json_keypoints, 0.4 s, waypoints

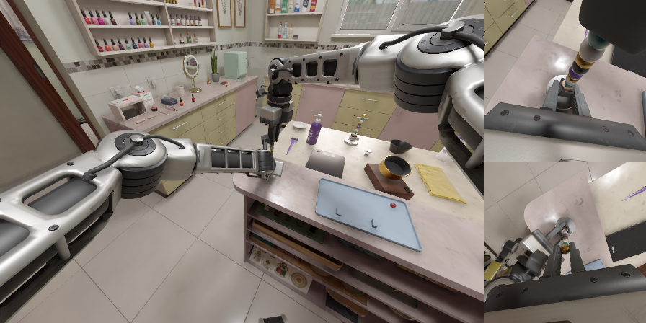R 587 -167 901, 0 0 -100, 66 -75 0, 16. L 585 -165 769, 64 -32 -70, -45 -89 0, 23. Base. Camera 125 -9 1194, 77 -8 -64, -11 -99 0
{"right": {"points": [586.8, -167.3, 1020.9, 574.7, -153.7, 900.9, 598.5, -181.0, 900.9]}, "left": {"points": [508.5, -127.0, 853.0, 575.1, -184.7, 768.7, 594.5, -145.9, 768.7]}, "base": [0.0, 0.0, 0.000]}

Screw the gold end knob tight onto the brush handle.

{"right": {"points": [586.7, -167.3, 1020.9, 569.5, -148.2, 900.9, 603.6, -186.5, 900.9]}, "left": {"points": [508.4, -127.3, 853.5, 576.3, -181.9, 768.9, 593.0, -148.3, 768.9]}, "base": [-0.1, 0.0, 0.000]}
